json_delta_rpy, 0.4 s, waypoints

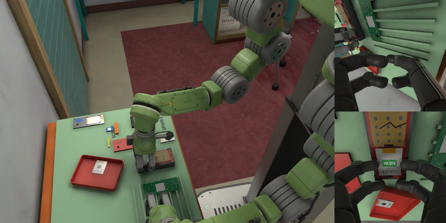R 438 -68 863, 12 -1 -99, -4 100 -1, 31, tips 19 -24 131, 18 23 131, -18 16 129, -18 -16 128. L 430 141 911, 20 -61 -77, 16 79 -59, 0, tips 0 0 147, 18 -11 108, -18 -11 109, -18 11 109. Base. Camera 434 463 1664, -11 -67 -73, -98 18 -2

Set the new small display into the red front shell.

{"right": {"position": {"x": 0.9, "y": 0.4, "z": -0.5}, "rotation": {"roll": 0.0, "pitch": -0.1, "yaw": 0.0}, "grip": 0.27, "thumb": {"thumb_x": 0.0, "thumb_y": -2.0, "thumb_z": -0.1}, "index": {"index_x": 0.0, "index_y": 2.1, "index_z": 0.1}, "middle": {"middle_x": 0.0, "middle_y": 2.5, "middle_z": 0.0}, "ring": {"ring_x": 0.0, "ring_y": -2.5, "ring_z": 0.0}}, "left": {"position": {"x": 0.1, "y": -0.3, "z": -0.1}, "thumb": {"thumb_x": 0.6, "thumb_y": 0.4, "thumb_z": -0.5}, "index": {"index_x": 0.0, "index_y": 0.1, "index_z": -0.1}, "middle": {"middle_x": 0.0, "middle_y": 0.8, "middle_z": -0.1}, "ring": {"ring_x": 0.0, "ring_y": -0.8, "ring_z": -0.1}}, "base": {"forward": -0.1, "left": -0.3, "turn_left": 0.0}}
